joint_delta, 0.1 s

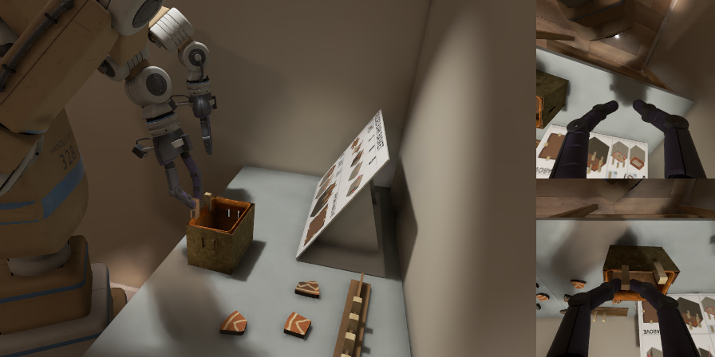R joints 144 9 -111 130 -68 21 153, 334 -173 139, 29 -19 -94, 61 79 3, 7, tips 0 -12 146, 0 11 146. L joints 134 -1 -112 86 -69 33 74, 424 67 162, 15 0 -99, 23 97 3, 20, tips 0 19 146, 0 -18 146. Torso joints 389. Base. Camera 217 -835 495, 36 84 -41, 93 -37 6

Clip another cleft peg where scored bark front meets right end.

R497499499502501495502493t500511496i500484493 L500500500500500500500501t500500500i500500500 B500500500
